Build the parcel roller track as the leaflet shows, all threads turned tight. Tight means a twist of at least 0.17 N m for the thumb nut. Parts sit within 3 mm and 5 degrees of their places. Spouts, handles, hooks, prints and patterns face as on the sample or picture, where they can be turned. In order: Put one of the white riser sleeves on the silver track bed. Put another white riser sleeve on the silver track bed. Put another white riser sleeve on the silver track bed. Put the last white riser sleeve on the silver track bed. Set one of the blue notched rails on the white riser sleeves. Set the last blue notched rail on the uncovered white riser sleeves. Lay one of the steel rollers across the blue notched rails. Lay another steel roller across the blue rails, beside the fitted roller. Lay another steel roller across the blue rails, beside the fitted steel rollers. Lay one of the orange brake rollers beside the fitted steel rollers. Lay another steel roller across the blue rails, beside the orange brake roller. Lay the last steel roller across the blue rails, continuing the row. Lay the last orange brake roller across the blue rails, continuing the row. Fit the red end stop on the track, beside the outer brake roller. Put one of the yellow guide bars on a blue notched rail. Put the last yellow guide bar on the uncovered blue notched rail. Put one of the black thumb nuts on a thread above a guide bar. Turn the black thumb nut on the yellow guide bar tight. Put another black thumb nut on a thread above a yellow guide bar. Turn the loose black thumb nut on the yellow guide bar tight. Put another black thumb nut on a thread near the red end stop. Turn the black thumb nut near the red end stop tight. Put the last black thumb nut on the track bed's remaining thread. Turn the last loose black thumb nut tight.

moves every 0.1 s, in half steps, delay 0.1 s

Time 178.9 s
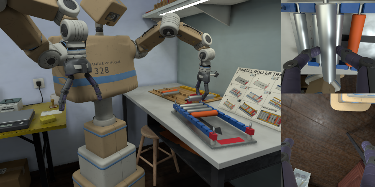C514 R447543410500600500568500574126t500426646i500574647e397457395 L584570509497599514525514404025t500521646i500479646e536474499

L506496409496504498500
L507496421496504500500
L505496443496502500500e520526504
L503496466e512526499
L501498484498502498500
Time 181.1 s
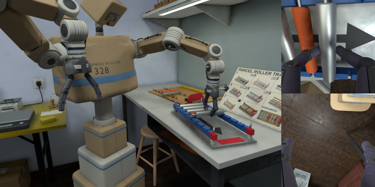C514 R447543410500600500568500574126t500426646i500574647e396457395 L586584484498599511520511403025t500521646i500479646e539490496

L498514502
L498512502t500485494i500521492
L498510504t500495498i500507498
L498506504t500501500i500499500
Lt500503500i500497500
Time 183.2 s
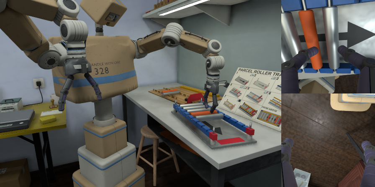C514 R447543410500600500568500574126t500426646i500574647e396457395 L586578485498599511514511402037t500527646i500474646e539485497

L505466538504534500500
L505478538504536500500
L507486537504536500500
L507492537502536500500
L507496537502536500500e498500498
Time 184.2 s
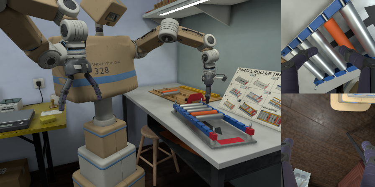C514 R447543410500600500568500574126t500426646i500574647e396457395 L590571503507599514457516411039t500528646i500473646e534480496

hold
hold
Le504498504
Le507482511
Le510470519
L500498502e510470521
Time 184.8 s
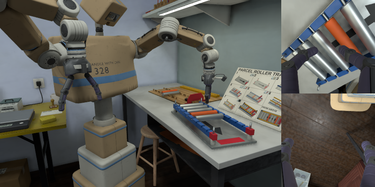C514 R447543410500600500568500574126t500426646i500574647e396457395 L590571503507599514456515412039t500528646i500473646e534478497

Le510478519
hold
hold
hold
hold
B500501504
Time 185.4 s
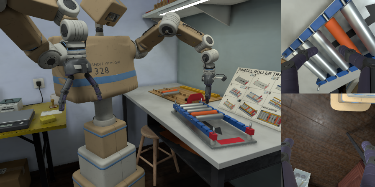C514 R447543410500600500568500574126t500426646i500574647e396457395 L590571503507599514456516412039t500528646i500473646e535473500

B501503513
B503506524
B504509535
B504511544
B505513552
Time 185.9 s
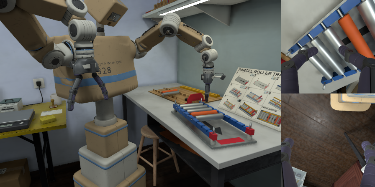C514 R456543411500600500563500578126t500426646i500574647e407457393 L592571514506599515462516409039t500528646i500473646e538473507

B506516560
B506518567
B507519573
B507519576
B507520579
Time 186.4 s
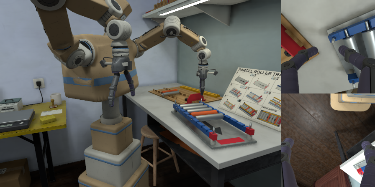C514 R486543422500600500543500590126t500426646i500574647e442457392 L595571553502599515484516403039t500528646i500473646e543473534

B507521580
B507521581
B507520579
B507519574
B507519571
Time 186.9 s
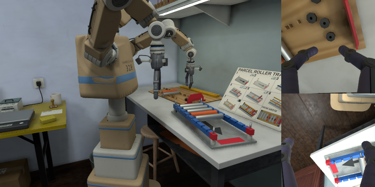C514 R519543444500600500515500599126t500426646i500574647e485457402 L585572601498599515513515402039t500528646i500473646e541473567

B506516563
B505514556
B504512548
L496496498 B504510539
B503508530
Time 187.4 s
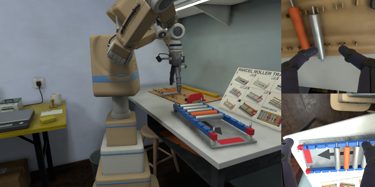C514 R539543467500600500492500600126t500426646i500574647e516457419 L567572635494599514535515408039t500528646i500473646e532473592

B502505520
hold
hold
hold
hold
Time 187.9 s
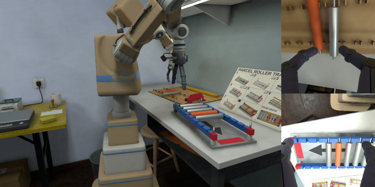C514 R544543474500600500485500599126t500426646i500574647e524457425 L560571644493599514541515410039t500528646i500473646e529473599

hold
hold
L498506500
L498518500
L498528498
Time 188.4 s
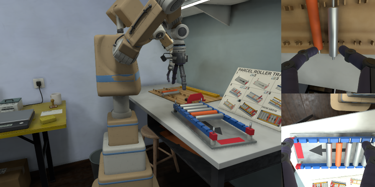C514 R543543474500600500485500599126t500426646i500574647e524457425 L561573644493599514541516410039t500528646i500473646e529474599

L498536498
L500530498
L498520500
L498510500
L498504500
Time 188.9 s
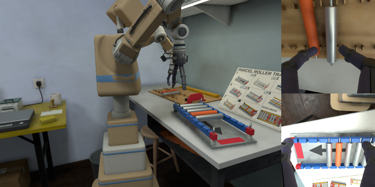C514 R544543474500600500485500599126t500426646i500574647e523457425 L561580643493599514541516410039t500528646i500473646e531479600

hold
L498498500500502500500
hold
hold
L496506500
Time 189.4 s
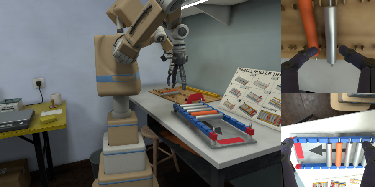C514 R544543474500600500485500599126t500426646i500574647e523457425 L561581643493599514540516410039t500528646i500473646e531480599

L496518500
L496534502e510534499
L496546502
L498546500502500498500
L498540500
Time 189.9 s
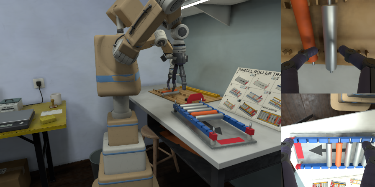C514 R544543474500600500485500599126t500426646i500574647e523457425 L561589643493599514540516410039t500528646i500473646e533486600

L496532500
L496522500500500500500t500496500i500504500
L498514500
L498508500t500496500
L498502500t500496500i500504500
